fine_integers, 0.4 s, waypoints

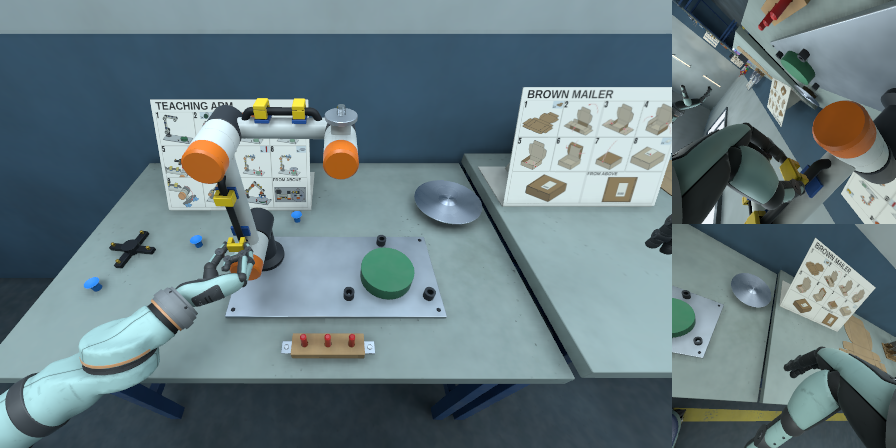R 337 -348 327, -28 19 -94, 78 -53 -34, 81, tips 13 -10 103, 18 89 104, 3 90 105. L 472 174 181, 100 1 2, -1 100 2, 12, tips 13 -23 104, 13 -56 105, 6 -38 53. Base. Head 0 36. Camera 171 0 553, 69 0 -72, 0 -100 0
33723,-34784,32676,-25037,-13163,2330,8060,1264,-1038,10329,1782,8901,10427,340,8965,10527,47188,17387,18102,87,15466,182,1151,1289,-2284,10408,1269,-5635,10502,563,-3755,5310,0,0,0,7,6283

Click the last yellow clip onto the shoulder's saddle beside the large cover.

33701,-34755,32707,-24975,-13193,2270,8060,1258,-1031,10331,1784,8896,10429,337,8961,10529,47788,17387,18102,224,15303,164,0,1719,-5927,8605,1930,-2024,8497,565,-3762,5308,-37,-73,-1,8,6281
